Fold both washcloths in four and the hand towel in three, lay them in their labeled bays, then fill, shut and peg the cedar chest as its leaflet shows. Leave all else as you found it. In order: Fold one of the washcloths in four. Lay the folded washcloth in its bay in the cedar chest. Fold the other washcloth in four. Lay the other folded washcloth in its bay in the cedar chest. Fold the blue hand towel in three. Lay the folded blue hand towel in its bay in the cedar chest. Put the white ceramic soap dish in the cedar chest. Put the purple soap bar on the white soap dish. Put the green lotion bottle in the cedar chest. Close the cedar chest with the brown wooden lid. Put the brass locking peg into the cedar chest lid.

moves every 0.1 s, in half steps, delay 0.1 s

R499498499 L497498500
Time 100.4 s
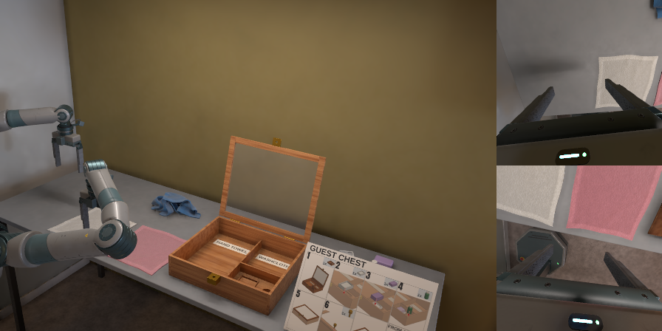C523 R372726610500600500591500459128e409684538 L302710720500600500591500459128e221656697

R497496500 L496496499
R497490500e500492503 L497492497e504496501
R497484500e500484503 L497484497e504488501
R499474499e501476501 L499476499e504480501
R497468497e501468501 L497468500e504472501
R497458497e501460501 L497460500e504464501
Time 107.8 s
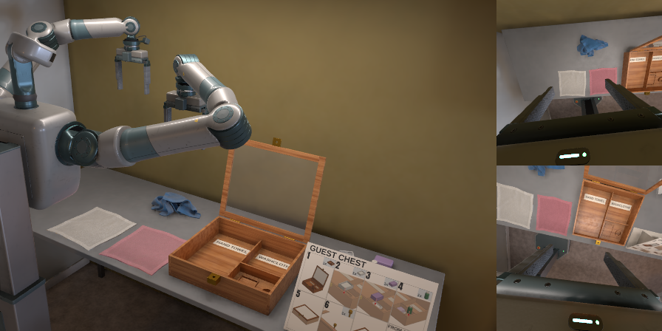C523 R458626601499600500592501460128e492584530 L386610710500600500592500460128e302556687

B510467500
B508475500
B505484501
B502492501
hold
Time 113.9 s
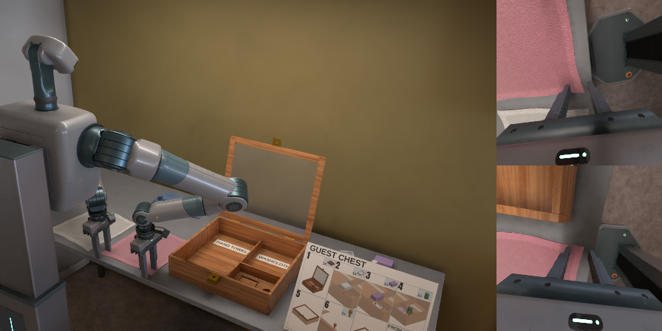C523 R421760599503600506455507411045e498665588 L368760625503600506455506411044e325665690

R499500498500500500460 L497500499500500500460
R499500498500500500460 L497500499500500500460
R499500498500500500460 L497500499500500500465
R499500498500500500494 L497502499
hold
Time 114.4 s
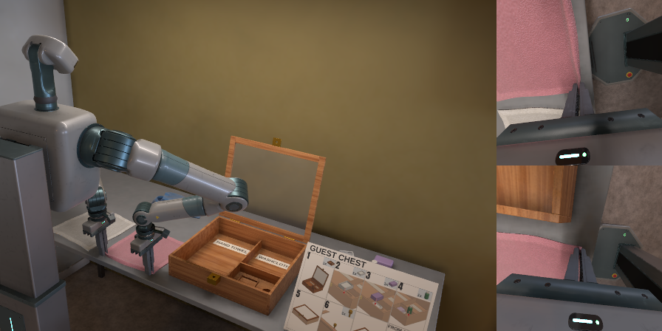C523 R421760599503600506455507411005e498665588 L368760625503600506455507411004e325665690

hold
hold
R499500498500500500490
hold
hold
R504478509496500500500 L504478509496500502500
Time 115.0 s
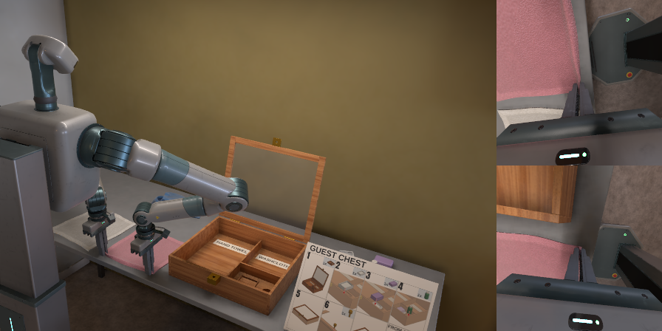C523 R421760599503600507455507411004e498665588 L368760625503600506455507411004e325665690

R509454522493500503500 L509454522494500502500
R519428540489500505500 L519428540491500504500
R525414553487500506500 L525414553488500507500
R532412565483500507500e529390531 L532412565484500509500
R536418574482500508500e526388530 L536416574482500510500
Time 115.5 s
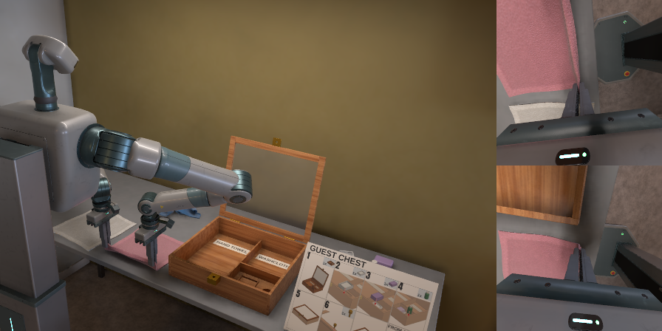C523 R424751604501600502454502411004e502656590 L371751631501600502454502411004e324655695

R543432584482500510500e520392526 L542432582482500508500
R545448590481500510500 L545448590482500508500
R547472595482500510500 L548472597482500508500
R549494599482500510500 L551494600482500508500
R550520596484500509500 L549520599482498508500
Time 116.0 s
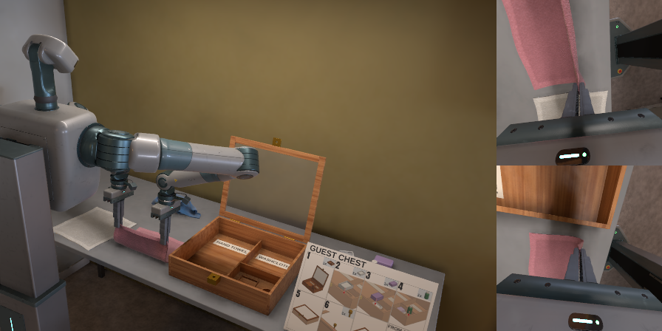C523 R433739621494599489455488412004e505636595 L380738648495599490454488412004e321637701

R549540594484500509500 L547540595483498507500
R545560585487500506500 L541562587487500506500
R539572577491500504500 L538574577491500504500e535550481
R534574564494500502500e464542544 L529578564
R526568550496500502500 L524570551497500503500
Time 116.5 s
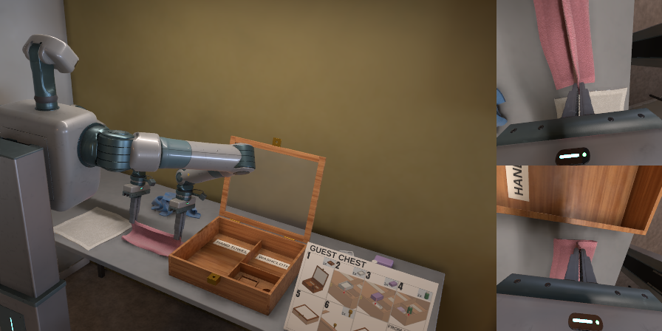C523 R442747640489597478456476414004e501638603 L390747667489597478456476414004e323642699

R515546530 L513548531
L504526515
R502506504
hold
hold
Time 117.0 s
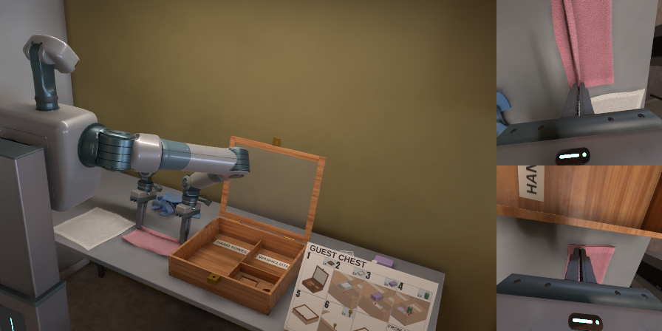C523 R446756647488597477456474414004e497643607 L393756674488597477456474414004e328647696

hold
hold
hold
R497496497
hold
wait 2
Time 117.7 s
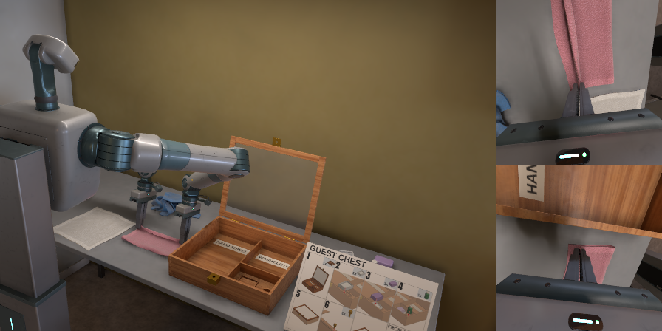C523 R446756647488597477456474414004e497643607 L393757674488597477456474414004e328648696

R499498498498500501540 L497498499500500500540
R499498498498500501540
R497498499500500500540
R497498499500500500520
hold
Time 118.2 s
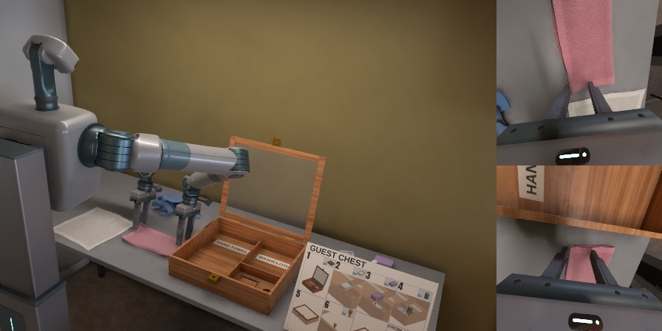C523 R446756647488596477456474414065e497643607 L393757674488597477456474414044e328648696

hold
R499496503 L500496500
R504482515 L506482515
R512468528501504497500 L509466527
R511456530502520495500 L493448529503502497500
R506454524501538493500 L467442519507502495500
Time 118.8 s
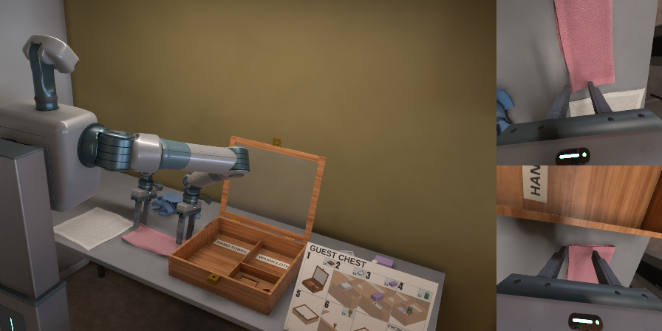C523 R447754649488597477456474414064e497642608 L394754676488597477456474414044e328646697

R492458512502554490500 L427456503510504493500
R477466508504562489500 L396478490510504493500
R460482502504564489500e501492502 L375494482511504495500e392474522
R448494501504566489500 L368502481510502493500e390476517
R441502499503566488500 L367504479508502494500e385482510
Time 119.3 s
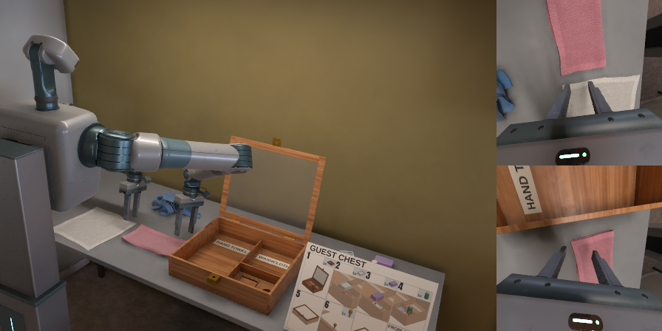C523 R445747652487598483428479434064e499638606 L380747677491598483453481414044e313639702

R439504500503568488500 L365506479508502494500
R438506498503568488500 L364504478509504496500
R440506497503568488500 L364504478511504495500
R440506497506568489500 L366504477511504495500
R440504497506566489500 L368504476508504494500e361510470
